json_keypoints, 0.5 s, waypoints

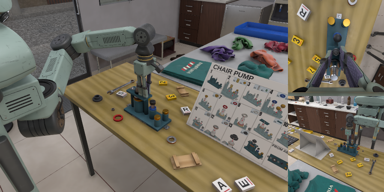R 636 -49 136, 0 0 -100, -99 -11 0, 22. Base. Camera 107 -588 598, 58 61 -54, 71 -70 -2
{"arm": {"points": [636.3, -48.9, 256.0, 656.8, -46.8, 136.0, 615.5, -51.4, 136.1]}, "base": [0.0, 0.0, 0.000]}

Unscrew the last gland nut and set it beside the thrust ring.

{"arm": {"points": [636.2, -48.8, 256.2, 647.1, -37.0, 136.1, 625.2, -61.2, 136.2]}, "base": [0.4, 0.5, -0.001]}
